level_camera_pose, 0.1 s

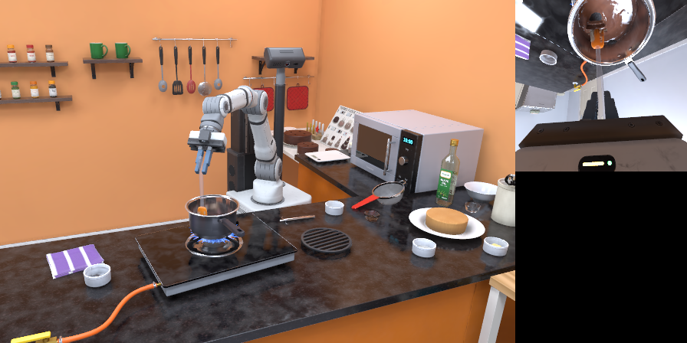R -163 425 1230, -14 72 -68, 98 0 -20, 11. Base. Camera 740, 1 33 94, 100 -2 0
R459606558486572432598500480011 B500500500

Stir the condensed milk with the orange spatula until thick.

R464606551486571431598500480000
